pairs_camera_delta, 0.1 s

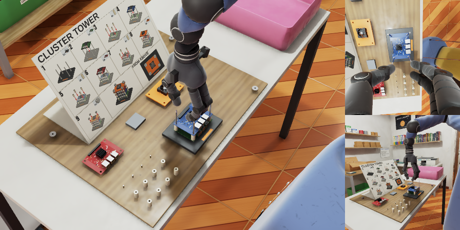R 34 -25 1199, 0 65 76, 72 53 -46, 37, tips 0 -30 176, 15 29 178, -15 30 178. Camera 1088, 0 -62 -78

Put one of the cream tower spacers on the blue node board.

position x=-28 y=+34 z=-19 rotation rx=-2.1 ry=+5.4 rz=+6.0 grip=-7 thumb thumb_x=+0 thumb_y=+2 thumb_z=+0 index index_x=+0 index_y=-2 index_z=+0 middle middle_x=+0 middle_y=-5 middle_z=+0
